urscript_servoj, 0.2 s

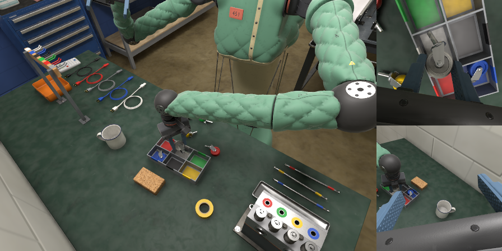R joints 12 57 32 144 -99 76 -7, 533 -386 482, 81 46 -35, 57 -73 37, 110. L joints 87 22 -102 106 -101 84 141, 690 -50 74, 7 12 -99, 82 -57 -1, 39. Torso joints 676. Camera 1058 281 760, -52 -38 -76, -50 86 -9
servoj([0.2080, 0.9955, 0.5541, 2.5166, -1.7245, 1.3286, -0.1208]) # right
rq_move(0) # right
servoj([1.5228, 0.3827, -1.7841, 1.8437, -1.7691, 1.4669, 2.4592]) # left
rq_move(165) # left
set_torso([0.676])

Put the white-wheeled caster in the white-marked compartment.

servoj([1.5024, 0.3794, -1.7941, 1.8326, -1.7914, 1.4535, 2.4662]) # left
rq_move(187) # left
